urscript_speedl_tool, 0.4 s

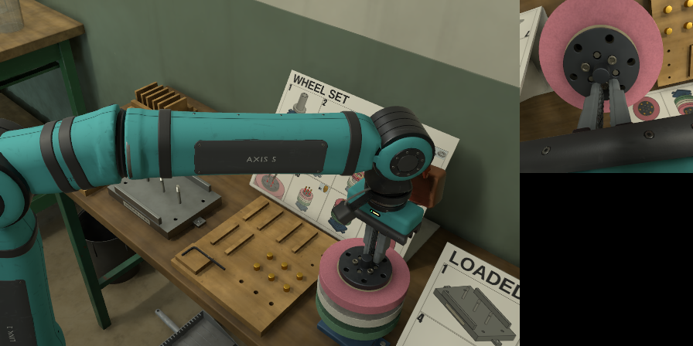R 191 637 585, 0 100 1, -71 -1 71, 9. Base. Camera 1644, 0 62 78, 100 0 0

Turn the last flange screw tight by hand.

speedl(in_tool([0.000, -0.006, 0.000, -0.01, 0.00, 0.99]), a=5)
rq_move(237)
set_base([0.000, 0.000, 0.000])
